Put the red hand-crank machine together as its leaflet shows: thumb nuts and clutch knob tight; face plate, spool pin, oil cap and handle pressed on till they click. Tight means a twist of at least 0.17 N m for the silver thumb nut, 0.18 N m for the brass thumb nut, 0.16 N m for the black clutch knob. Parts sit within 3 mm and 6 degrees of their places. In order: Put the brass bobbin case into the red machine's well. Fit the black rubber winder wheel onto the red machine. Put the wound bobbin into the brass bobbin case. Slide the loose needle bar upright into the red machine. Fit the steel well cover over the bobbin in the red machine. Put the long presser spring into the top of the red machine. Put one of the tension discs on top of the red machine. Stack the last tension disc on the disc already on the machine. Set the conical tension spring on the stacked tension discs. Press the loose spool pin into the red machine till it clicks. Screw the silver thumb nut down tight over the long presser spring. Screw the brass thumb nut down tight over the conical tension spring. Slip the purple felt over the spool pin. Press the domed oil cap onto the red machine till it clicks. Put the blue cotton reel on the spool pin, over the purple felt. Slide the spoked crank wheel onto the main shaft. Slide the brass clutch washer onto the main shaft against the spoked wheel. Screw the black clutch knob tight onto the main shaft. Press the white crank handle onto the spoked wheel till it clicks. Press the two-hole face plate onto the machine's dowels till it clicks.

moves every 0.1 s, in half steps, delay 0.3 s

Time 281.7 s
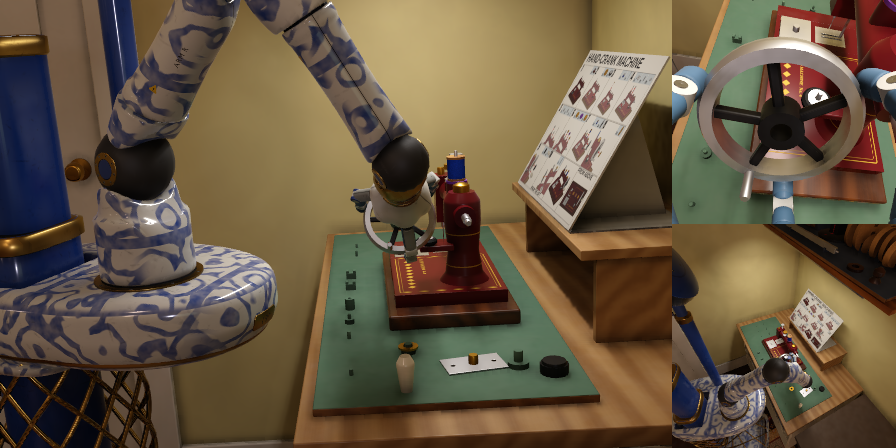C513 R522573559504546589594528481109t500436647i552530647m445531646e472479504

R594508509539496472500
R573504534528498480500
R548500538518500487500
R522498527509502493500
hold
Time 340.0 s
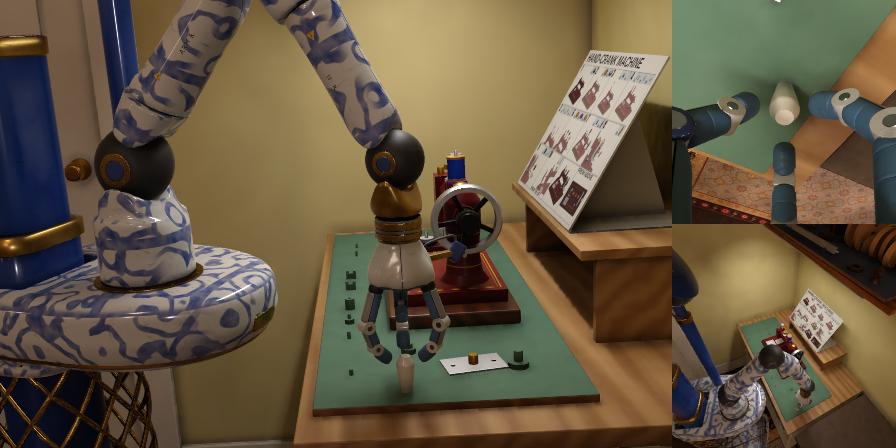C513 R515603499499600500496500400039t500473646i524514646m476514646e474474521

Rm497502502
hold
Rt500502500i500500501m501500501
Rt500505500i497498500m504497500
Rt500505500i496498500m505497500
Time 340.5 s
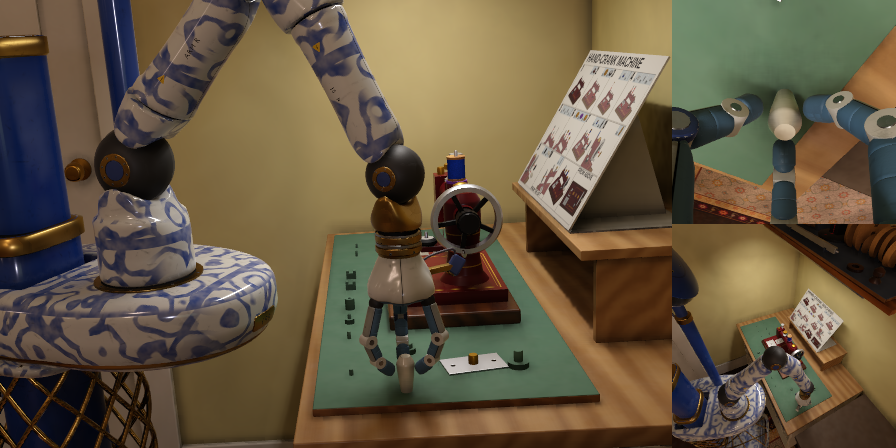C513 R515607499499600500497500400034t500474647i521512646m478513646e476476519

Rt500505500i496498500m505497500
Rt500505500i496498500m505497500
Rt500505500i496498500m505497500
Rt500503500i496497500m505497500
Rt500503498i496497498m505497497
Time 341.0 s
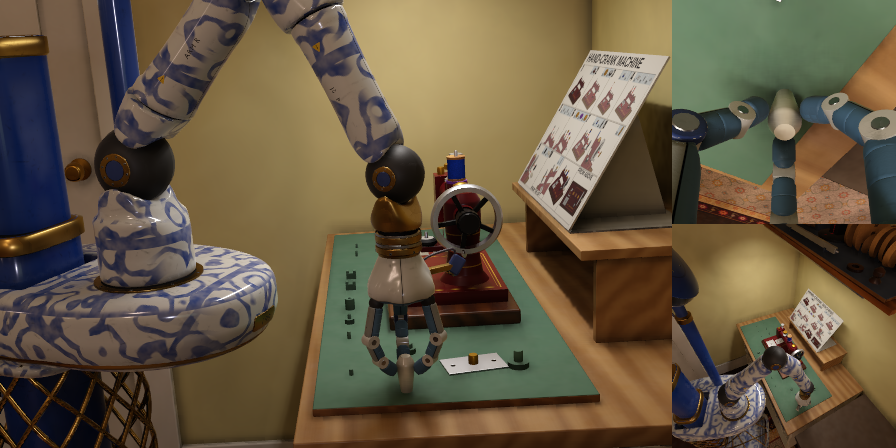C513 R515607499499600500497500400025t500480647i518511646m483510647e476476519

Rt500508496i490494495m511494494
Rt500513493i484491490m516491490
Rt500513494
hold
hold
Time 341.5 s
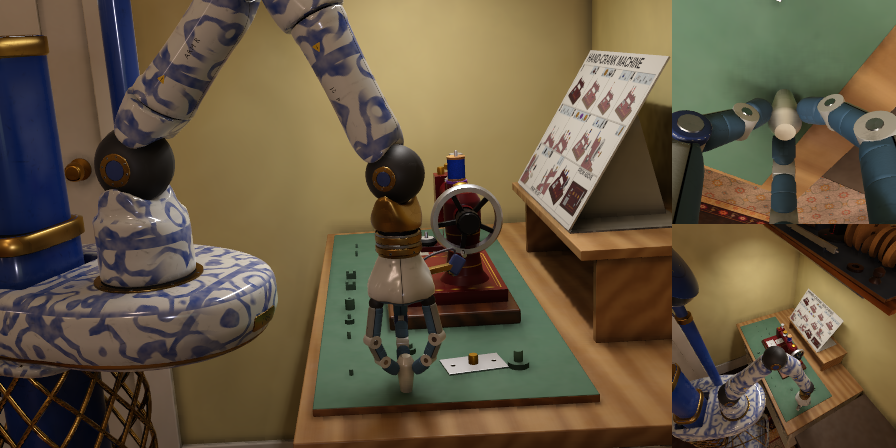C513 R515607499499600500497500400020t500482646i517509647m486508647e476476519

R500484500
R502468502504498499500i485491492
R512466512518488500500
R526474527534478497500
R533482536548470493500
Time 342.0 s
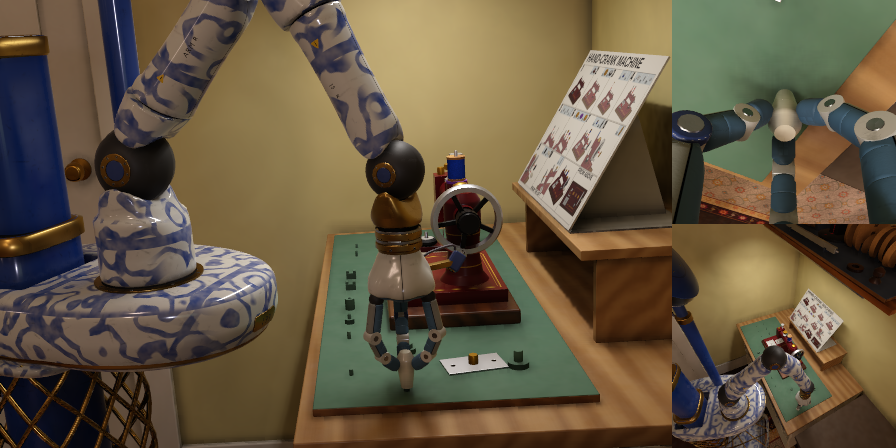C513 R515604499499600500498500400019t500483646i516509646m486508646e476475520

R538488543557464490500
R543490545562462483500
R543490545562464479500
R541490545561468475500
R543490545563470473500
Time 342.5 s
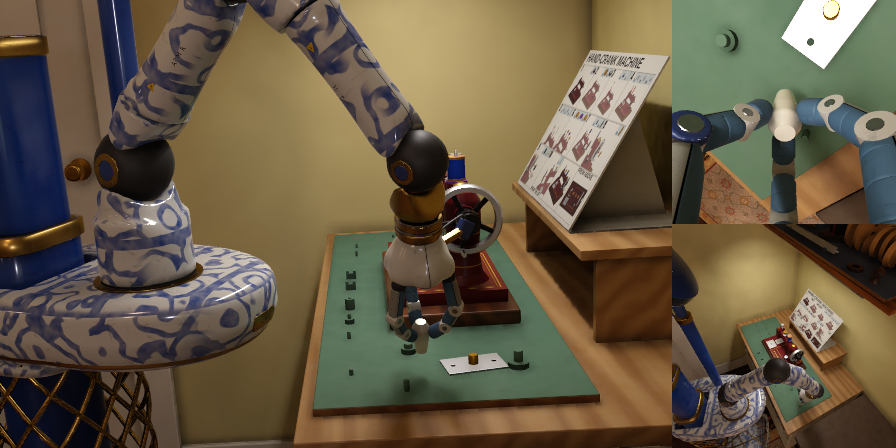C513 R521598508499595531518530406019t500483646i516509646m486508646e472477507

R543492545562472469500
R541494547562476465500
R541494549562480463500
R541494549561484461500
R541494551561488459500
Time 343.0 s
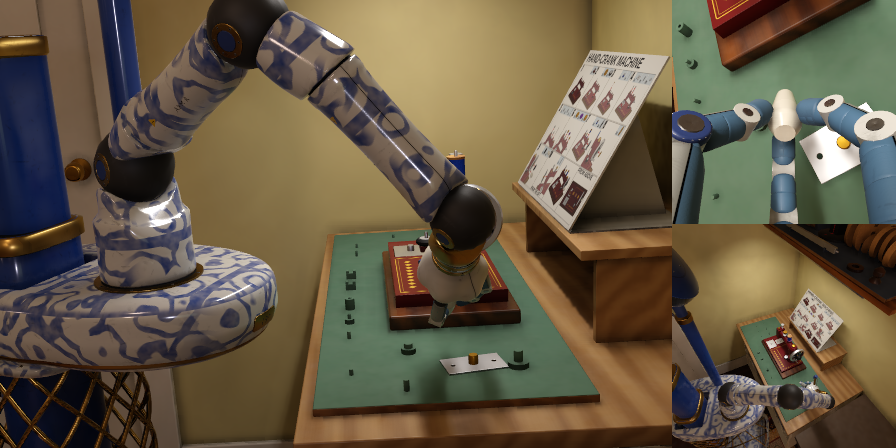C513 R533594522501561579556565449019t500483646i516509646m486508646e476497485

R540494555559492461500
R534496554548496469500
R523500549535500477500
R512502531518502487500
R504502512507502495500
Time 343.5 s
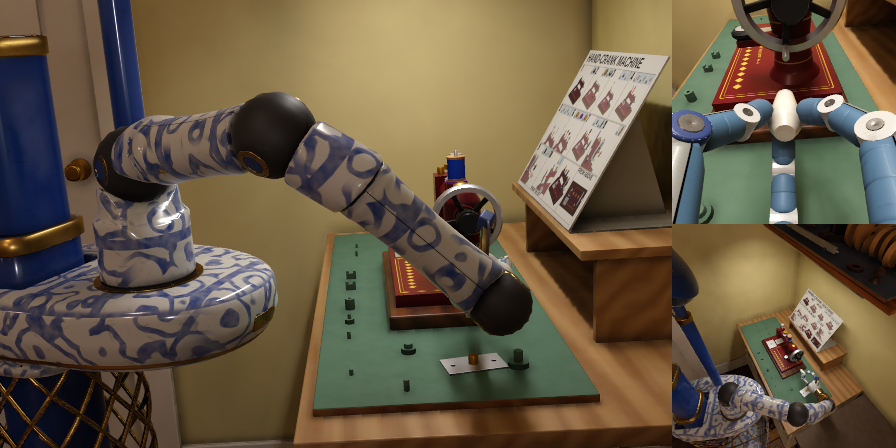C513 R544590536502512599582557491019t500483646i516509646m486508646e481527475

hold
hold
hold
R499502504
R497502508
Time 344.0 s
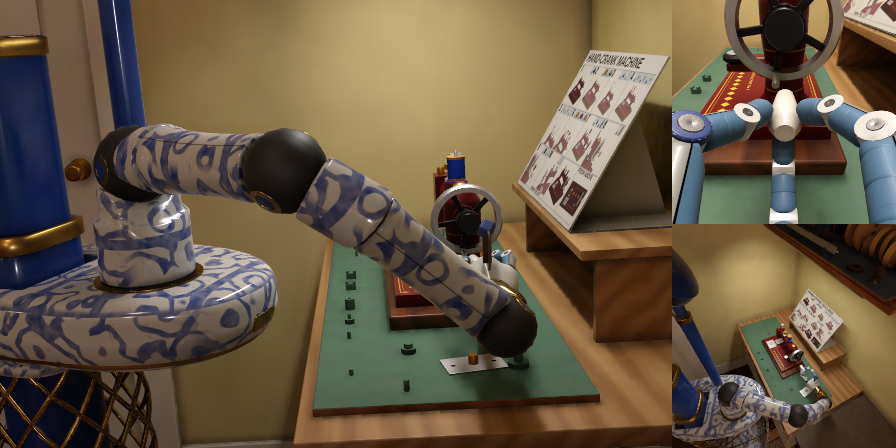C513 R546590542503500600586551497019t500483646i516509646m486508646e483537475

R495502511
R495502511
R497502508
R497502508500498498500
R495502511
R495502511
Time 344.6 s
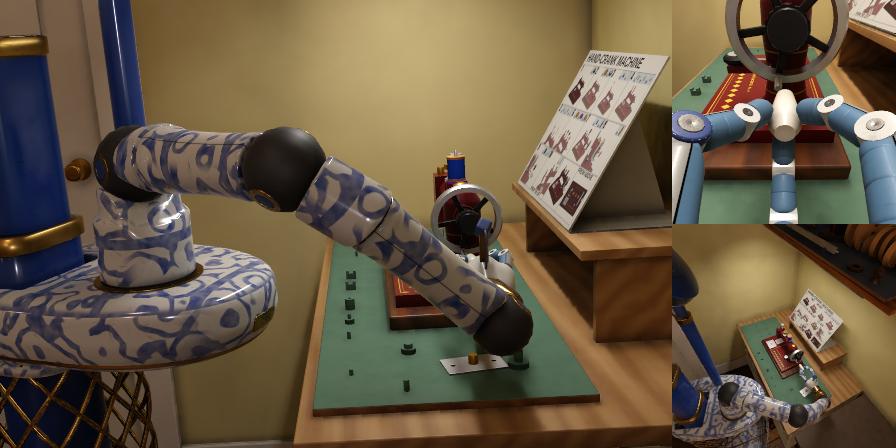C513 R546590544503500600586551497019t500483646i516509646m486508646e483537475

R495502511
R497502508498500500500
R497502510
R497502510
R499502510e497504496
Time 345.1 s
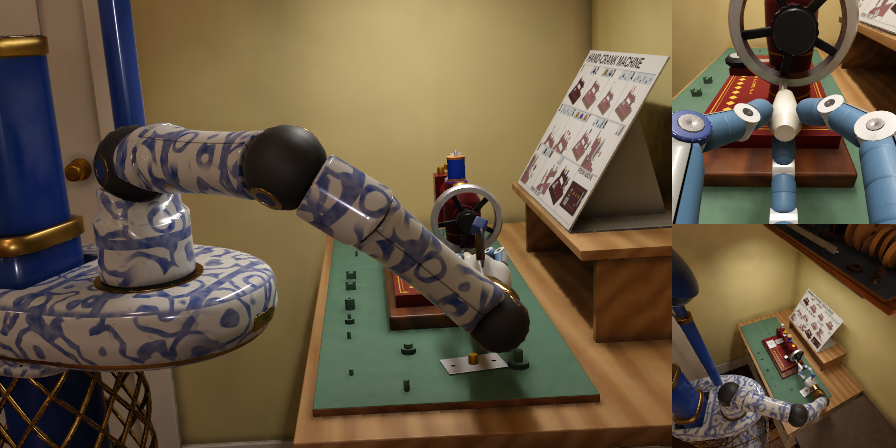C513 R545590546502500600587550498019t500483646i516509646m486508646e483536475

R501502510e495500497
R499502510
R499502510
R499502510
R501502510i486490492m516492491
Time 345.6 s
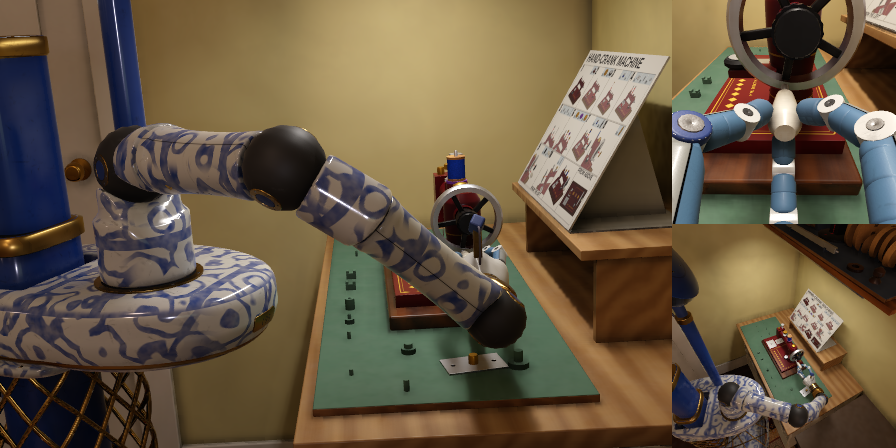C513 R544590549502501600586550497019t500483646i516509646m486508646e483536475

R502502512
R500502512
R499502510
R501502508
R501502506
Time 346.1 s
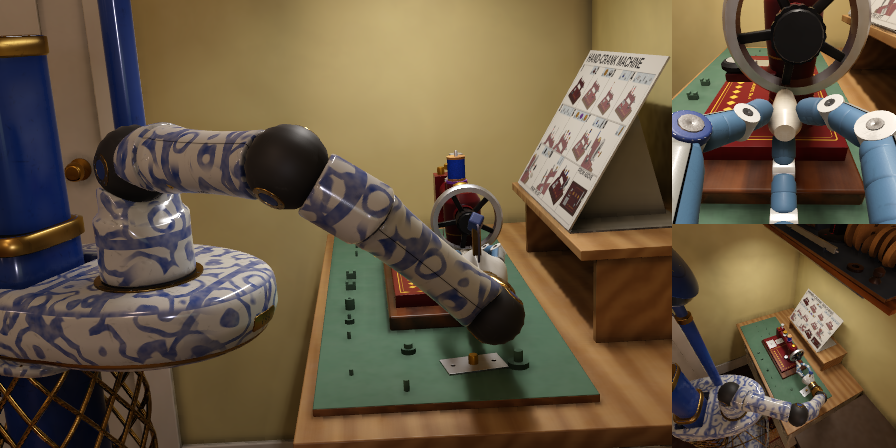C513 R545590552502501600586550498019t500483646i516509646m486508646e484536476

hold
hold
hold
hold
R499502504
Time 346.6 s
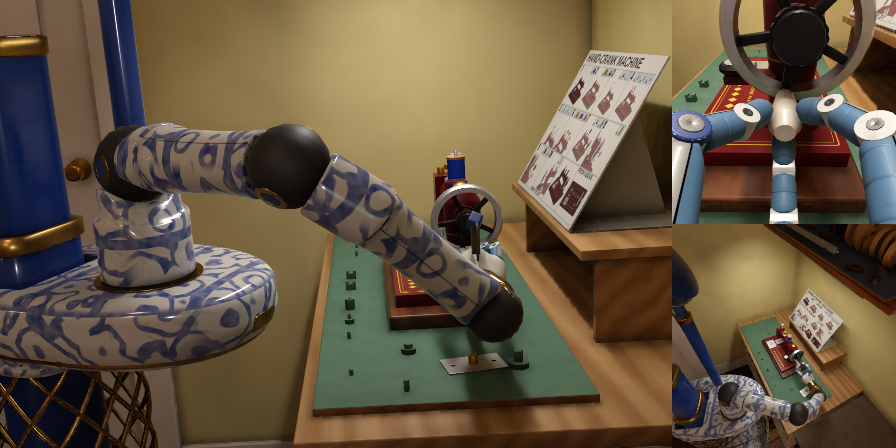C513 R545590554502501600586550497019t500483646i516509646m486508646e484536476

R499502508
R500500512
R500500514
R500500514
R500502516
R500502516
hold
R500500514
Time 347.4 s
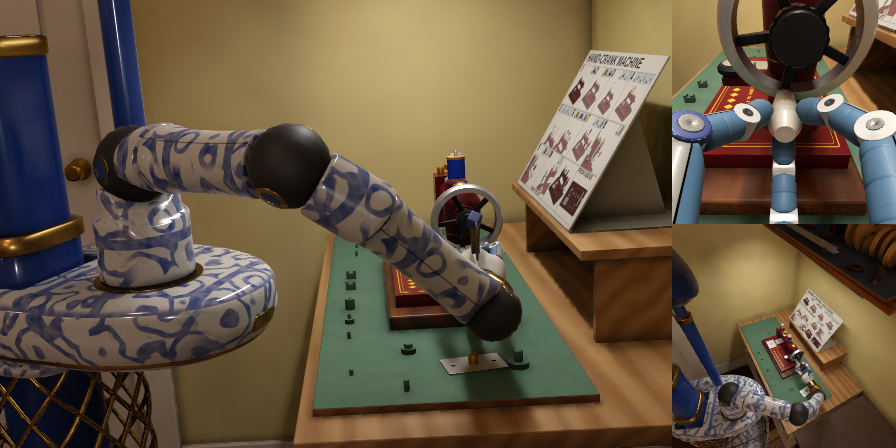C513 R545590555503501600586550497018t500483646i516509646m486508646e484536476

hold
R500500512
R499500506
R498500500
R499500494
R500500488
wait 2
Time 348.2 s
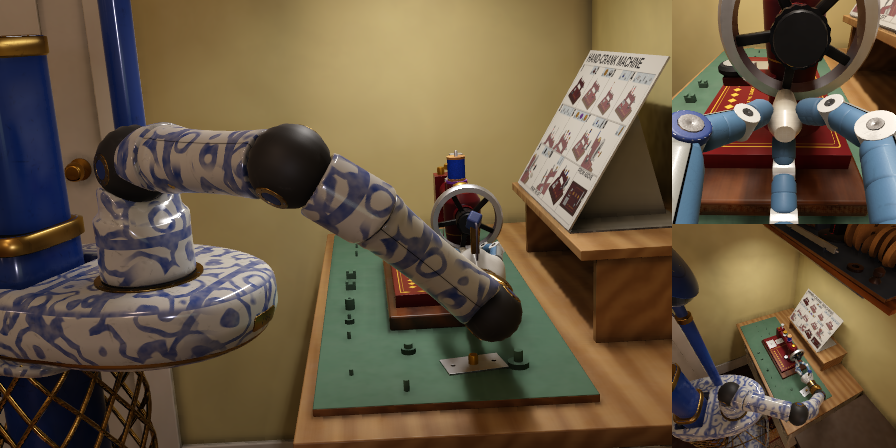C513 R544590555502501600586550498018t500483646i516509646m486508646e484536477

hold
R499502496
R499502494
hold
hold
R500502500i484491492m515492492
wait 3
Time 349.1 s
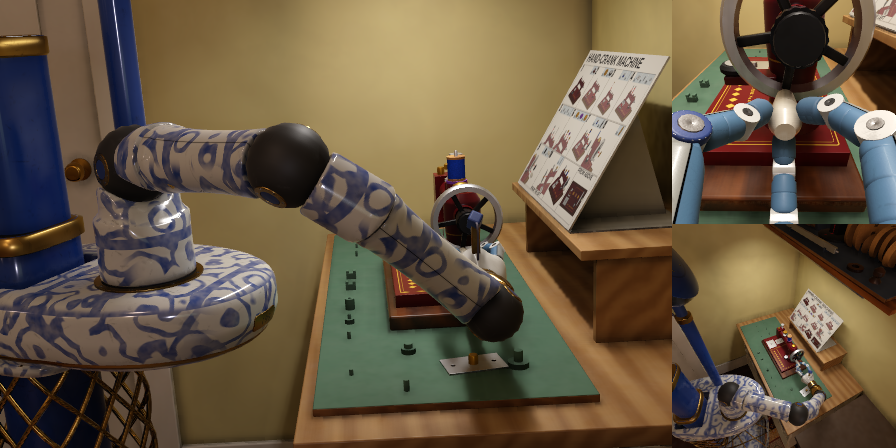C513 R545590554502501600586550498019t500483646i516509646m486508646e484536476

R500502500
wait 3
Rt500509496i489494494m511494494
Rt500503499i497498499m503498499
Rt500499500i501500500m499500500
Rt500498500i501500500m499501500
Rt500498500i502501500m499501500
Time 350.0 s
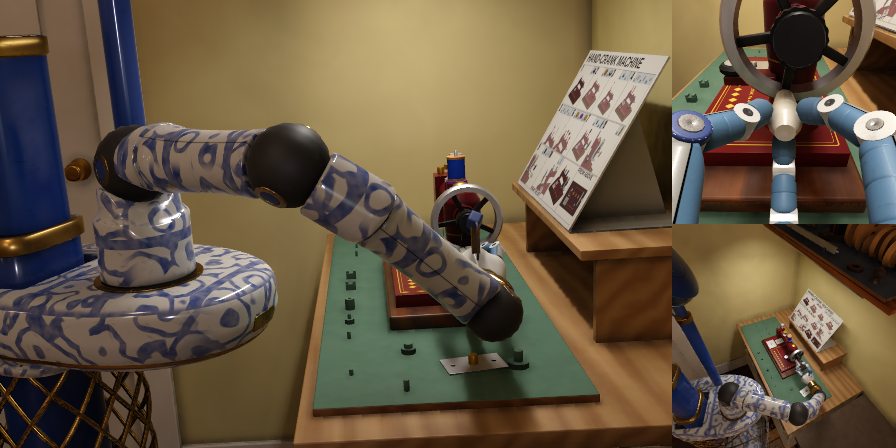C513 R545590554502501600586550497019t500483646i516509646m486508646e484536476

Rt500498500i502501500m499501500
Rt500497500i503502500m497502500
Ri502501500m497502499
Rt500498500
Rm498501500
Rt500499500
Rt500499500
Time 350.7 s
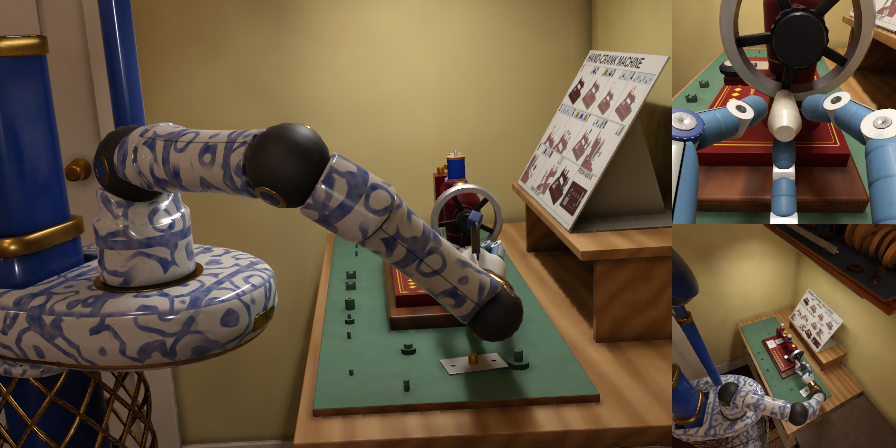C513 R545590554502501600586550498029t500478647i520512647m481511646e484536476

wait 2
R503502495
R505504493
R505504495
R506502499502500500500
R508502501
R508502501
